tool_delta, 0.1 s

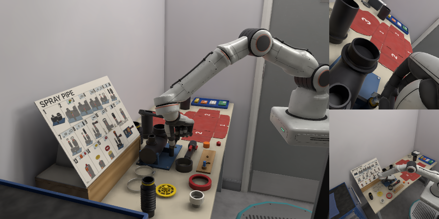R 54 522 1052, 5 99 10, 38 -11 92, 0, tips 24 57 154, 26 76 156, 9 64 89, -15 61 79, -31 59 72. Base. Camera 586, 0 32 95, 100 -1 0

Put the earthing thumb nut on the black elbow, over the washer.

R500499506501499500500t501507497i501494496m500500500r500500500l501500500 B500500500
